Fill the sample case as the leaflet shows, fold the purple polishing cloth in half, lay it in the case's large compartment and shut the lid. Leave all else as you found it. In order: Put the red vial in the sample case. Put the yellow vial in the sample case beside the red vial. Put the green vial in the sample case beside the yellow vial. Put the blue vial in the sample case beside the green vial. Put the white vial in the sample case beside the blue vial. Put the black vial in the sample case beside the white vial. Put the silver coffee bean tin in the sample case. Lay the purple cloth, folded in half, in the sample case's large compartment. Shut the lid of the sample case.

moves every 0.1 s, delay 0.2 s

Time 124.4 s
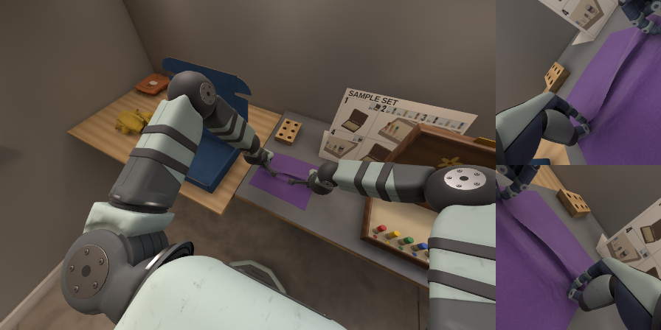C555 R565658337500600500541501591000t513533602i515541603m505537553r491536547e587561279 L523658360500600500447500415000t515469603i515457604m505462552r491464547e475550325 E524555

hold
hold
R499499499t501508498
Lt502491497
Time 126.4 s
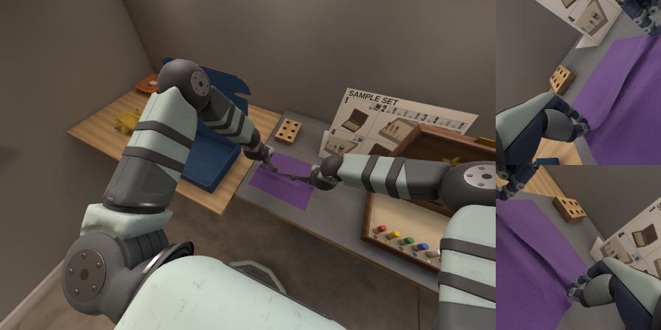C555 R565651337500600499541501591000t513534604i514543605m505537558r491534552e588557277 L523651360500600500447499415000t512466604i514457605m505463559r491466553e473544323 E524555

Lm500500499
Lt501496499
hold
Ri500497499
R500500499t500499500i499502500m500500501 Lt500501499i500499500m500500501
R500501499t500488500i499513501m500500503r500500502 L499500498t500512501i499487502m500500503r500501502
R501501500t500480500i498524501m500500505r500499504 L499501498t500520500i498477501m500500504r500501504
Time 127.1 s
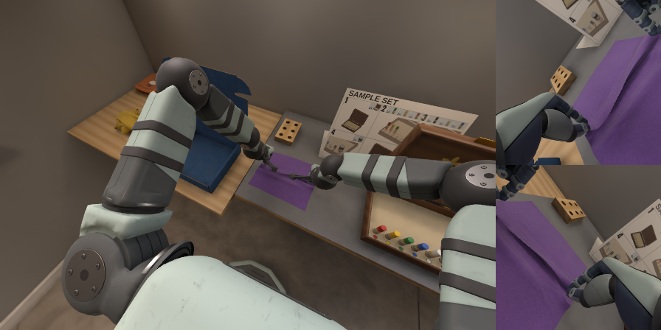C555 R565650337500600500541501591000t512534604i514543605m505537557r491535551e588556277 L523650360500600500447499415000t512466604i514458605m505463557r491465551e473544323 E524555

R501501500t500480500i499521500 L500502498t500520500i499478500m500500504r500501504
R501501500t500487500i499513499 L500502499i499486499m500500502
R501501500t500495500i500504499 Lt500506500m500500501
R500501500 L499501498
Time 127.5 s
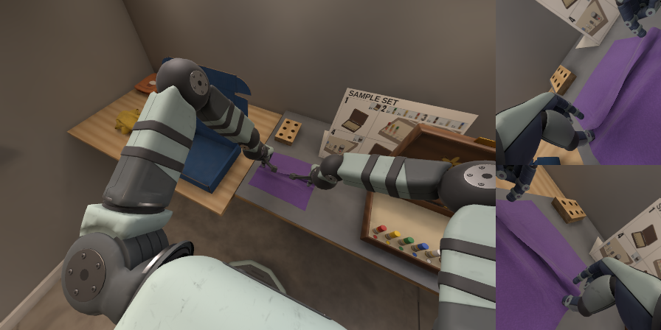C555 R565651338500600499541501591023t512515604i513564606m506537562r491534555e588557277 L523651360500600500447499415023t512485605i513436606m505463562r492466555e473544323 E524555

R500501500 L499501498
R500501501 L499501498t500499500i500501500
R500501501 L500501499
R501501500 L500501498
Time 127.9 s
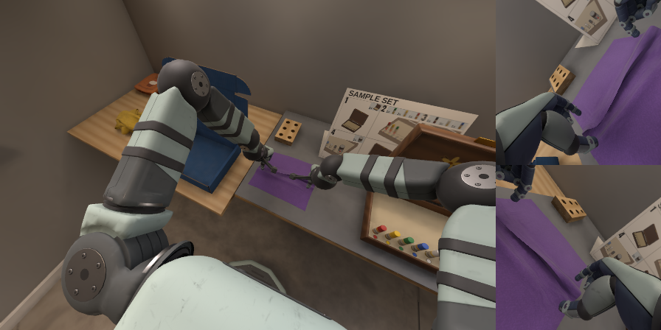C555 R565652338500600500541501591027t512512604i513566606m505537562r491534555e588557277 L522652360500600500447499415028t512489605i512433606m505463562r492466555e473544323 E524555

R501501500 L500501498
hold
hold
hold
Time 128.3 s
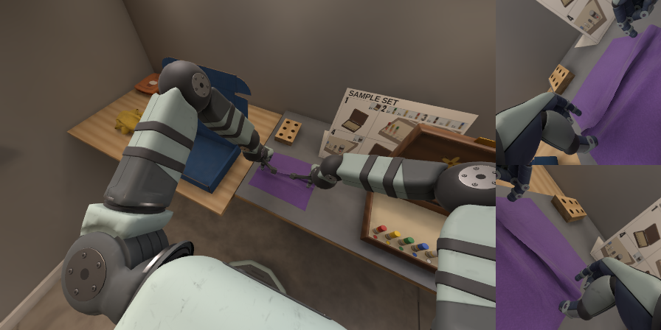C555 R566652339500600500541501591027t512512604i513566606m505537562r491534555e588558277 L522652359500600500447499415027t512488605i512433606m505463562r492466555e473545323 E524555

R500505499 L499504499
R500509498 L499509499
R500510498 L500510499
R500508499 L500508499
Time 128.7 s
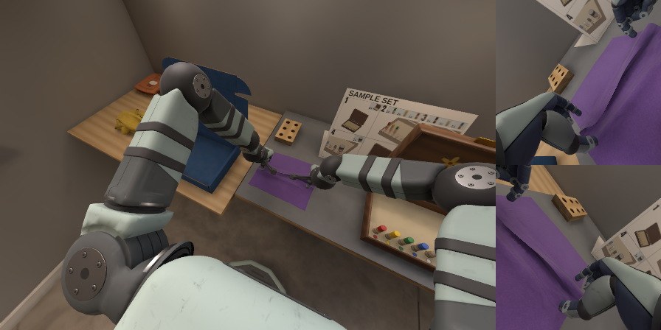C555 R566654339500600499541501591027t512512604i513566606m505537562r491534555e588559278 L522654360500600500447500415027t512488605i512433606m505463562r492466555e474546324 E524555

R499507499 L500507499
R499506499 L499506499
R500503499 L499503499
R500503498500500500500 L499503499500501500500
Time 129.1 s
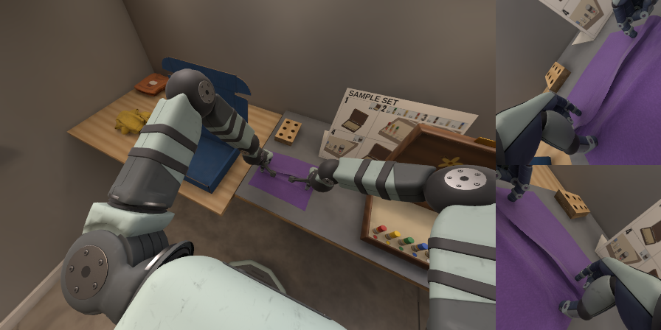C555 R566658339500600500541500591027t512512604i512566605m505537562r491534555e587561278 L523657360500600500447500415027t512488605i512434606m505463562r492466555e475549324 E524555

hold
R500503499
Rt500503500i500498500 Lt500498500i500502500
Rt500502500 Lt500495500i500505500
R500502498500500500500t501507499i501494499m500500499 L499502498500500500500i501505499
Rt501513498i501489498m500500497r500500498 Lt501489498i502511498m500500498r500500498
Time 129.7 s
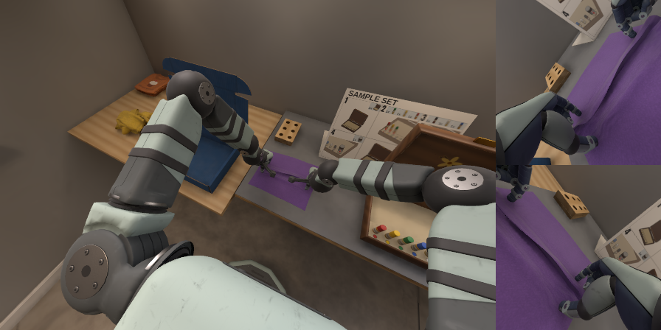C555 R566658340500600501541499591027t512512604i512566605m505537562r491534555e587562279 L523658360501600501446501416027t512488605i512434605m505463562r492466555e475550325 E524555

Rt502517497i502485497 L499502499t501484497i502515497m500500497
Ri501489498m500500497r500500497 Lt501484497i501512498r500500497
R501501501t501512498i501493499m500500497 Lt501487498m500500497
Rt500505500i500498501r500500498 Lt501493499i500502500r500500498
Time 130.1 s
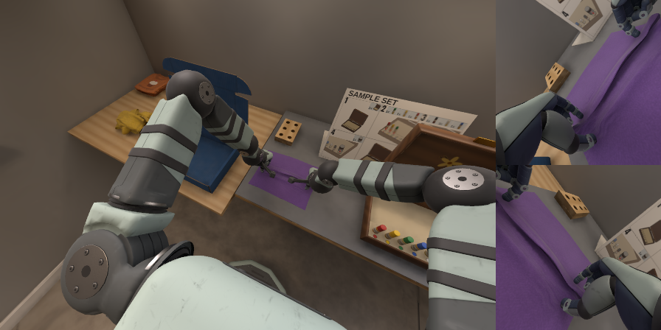C555 R566658339500600501541499591015t513519604i513556603m506537560r491534554e587562279 L523658360500600500446501416016t513483604i514444604m505463561r492466554e475550325 E524555

Rt500502500i500501501m500500497r500500498 Lt500499501i499499501m500500497r500500498
Rt499500501i499502501r500500498 Lt500500501i499498502r500500498
Rt499499501i499503501r500501498 Lt500501501i499497501m500500498r500499498
Rt499498501r500501499 Lt500500501i500499501r500499499
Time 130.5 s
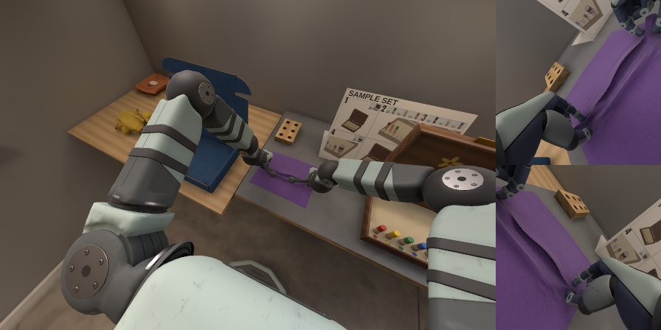C555 R566658339500600501541499591003t513528603i514550603m506537557r491534551e587562279 L522658360500600500446501416004t513474603i514450603m505463557r492466551e475550325 E524555

Rt500499501m500500502r500501501 Lm500500501r500499501
Rt500503500i500497500 Lt500495499i500504499m500500502
Rt500508498i501492498m500500501r500501500 Lt501489497i501510497m500499500r500499500
Rt501511497i502490497m500501498r500501498 Lt501488496i502511496m500499498r500499498
Ri502491497m500500497 Lt501489497
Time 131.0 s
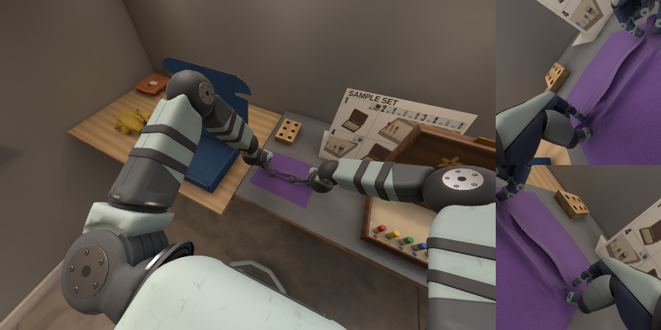C555 R566658339500600501541499591004t513528603i513552604m506537557r491535550e587562279 L523658360501600501446501416005t513474604i513449604m505464557r492465551e475550325 E524555

Rt501508497i501494498r500501498 Lm500500498r500499498
Rm500501498 L500499499m500500498r500500498
Rr500500499 Li500506498
R500499498t500507498r500500499 Lt501493497
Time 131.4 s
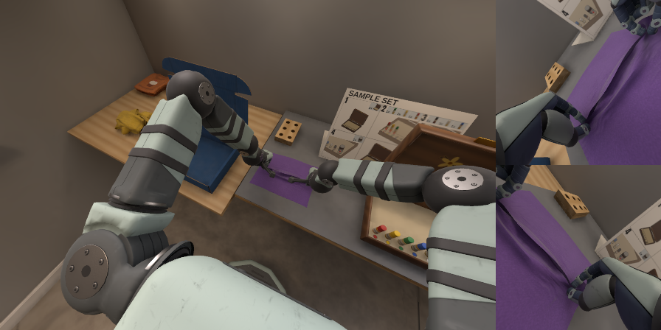C555 R566658339500600501541499591000t514534602i515546603m506537554r491536548e587562279 L522658360500600500446501416000t513468603i515455603m505463554r491464548e475550325 E524555

Ri501493498 Li501507498
Lt501492498
Rt501507498 Li501507498
Rt501508497i501492497 Lt501491497
Lt501490497i501509497
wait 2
Lt501489496i502509496
R500499499 L499499499i502510496
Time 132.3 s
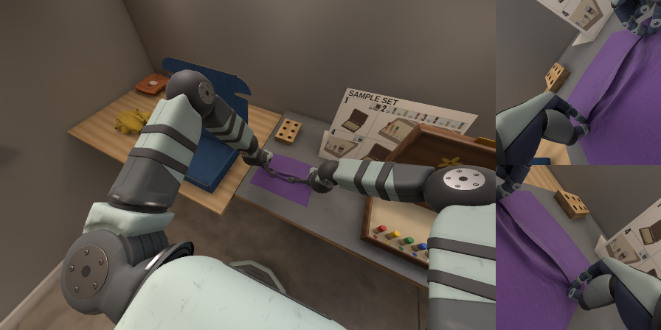C555 R566658339500600501541499591000t513534603i514546603m506538553r491536547e587562278 L522658360501600501446501416000t513468603i514455604m505463553r491464547e474550325 E524555

hold
R500498499 L500498499
R500497499 L500497499
R500496499 L500496499
R499494499 L500494499
R499492499 L500492498
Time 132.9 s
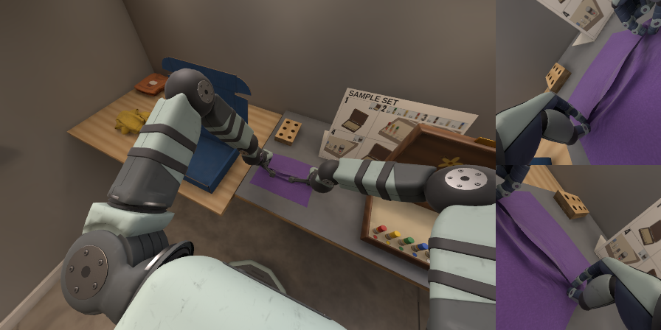C555 R566657339500600501541499591000t513534603i514546603m506538553r491536547e587561278 L522657360500600501446501416000t513468603i515455604m505463553r491464547e474549324 E524555

R500490499 L500490498
R500488499 L499488499
R500488499 L499488499
R500490499 L500490499
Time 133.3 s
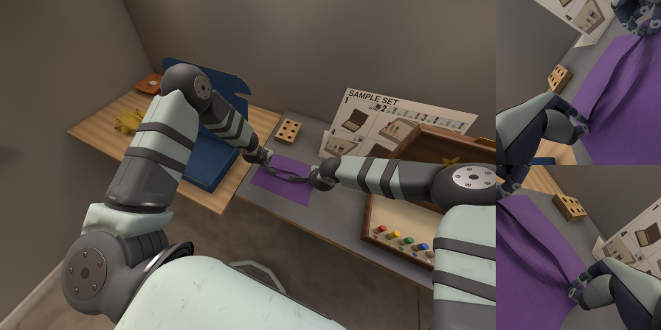C555 R566653339500600501541499591000t513534603i514546603m506538553r491536547e587558277 L522653359501600500446501416000t513468603i515455604m505463553r491464547e473545323 E524555

R500493499 L500494499
L500497499
hold
hold
